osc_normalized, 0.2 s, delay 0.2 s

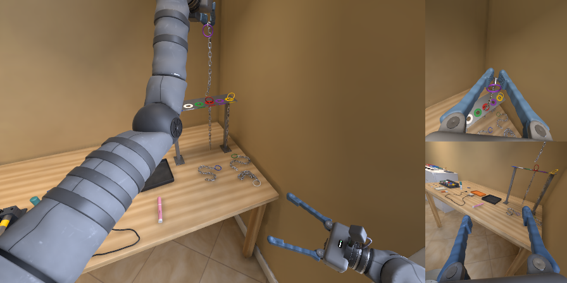R 431 -121 219, 45 88 -13, 86 -39 33, 124. L 848 181 678, 94 -10 -34, -11 -99 0, 12. Camera 106 17 702, 79 16 -59, 20 -98 0

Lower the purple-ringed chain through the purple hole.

[0.000, 0.000, 0.000, 0.000, 0.000, 0.000, -1.00, 0.080, -0.052, -0.062, 0.000, 0.000, 0.000, 1.00]
